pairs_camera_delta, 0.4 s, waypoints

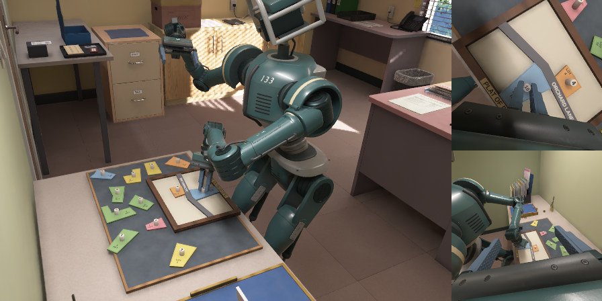R -165 -323 1420, 20 75 -63, -94 -3 -34, 110. L -78 134 1398, -17 98 14, -94 -20 28, 14. Base. Camera 838, 4 -88 -48

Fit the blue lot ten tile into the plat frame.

L: position x=+1 y=+1 z=+0 rotation rx=+0.1 ry=-0.1 rz=+0.0 grip=+15 | base forward=+0 left=+0 turn_left=+0.0
